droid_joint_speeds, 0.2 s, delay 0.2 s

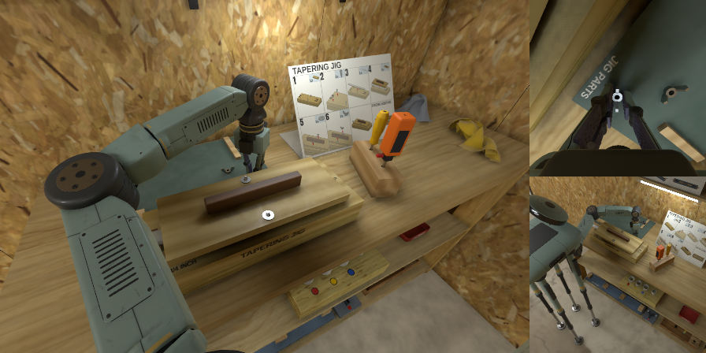R joints -21 101 83 89 80 97 -21, 728 -227 29, 0 0 -100, 74 67 0, 14. Torso joints 618. Base. Camera 233 -35 476, 68 -32 -66, -42 -91 0

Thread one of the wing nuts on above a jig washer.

[-0.13, 0.25, -0.09, 0.06, -0.25, 0.06, -1.38, 1.00, 0.000, 0.000, 0.000, 0.00]
